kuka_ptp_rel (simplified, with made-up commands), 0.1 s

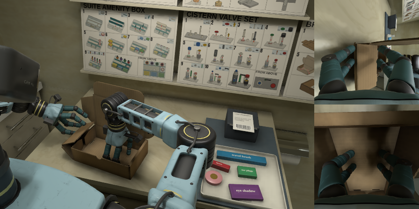R joints 86 15 -92 80 -93 86 75, 492 -12 17, 0 0 -100, -99 16 0, 52, tips 18 -34 131, 19 34 131, -19 34 131, -19 -34 131. L joints 86 61 -100 90 -32 42 -91, 558 165 78, 27 -82 -50, -8 -54 84, 51, tips 19 34 130, 19 -33 131, -19 -38 131, -19 33 131. Torso joints 652. Base. Camera -146 -289 690, 82 18 -55, 24 -97 2

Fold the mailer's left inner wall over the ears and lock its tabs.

R: GRIP(56.1)
L: PTP_REL {A1 0.20, A2 0.05, A3 -0.24, A4 0.20, A5 -0.62, A6 -0.29, A7 0.12}
L: GRIP(57.3)
